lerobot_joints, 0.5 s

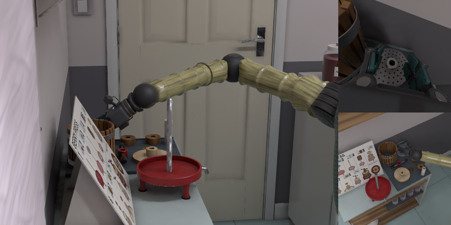R joints 132 84 46 110 46 51 62, 777 -638 63, 77 -28 -57, -33 -94 1, 60. Torso joints 422. Camera 1325 1150 685, -41 -87 -28, -90 43 1
{"j1.pos": 131.9, "j2.pos": 84.0, "j3.pos": 45.8, "j4.pos": 109.9, "j5.pos": 45.9, "j6.pos": 51.5, "j7.pos": 62.1, "grip.pos": 54, "t1.pos": 422.4}

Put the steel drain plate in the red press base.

{"j1.pos": 130.2, "j2.pos": 82.7, "j3.pos": 44.8, "j4.pos": 108.4, "j5.pos": 44.2, "j6.pos": 49.1, "j7.pos": 64.3, "grip.pos": 54, "t1.pos": 422.4}
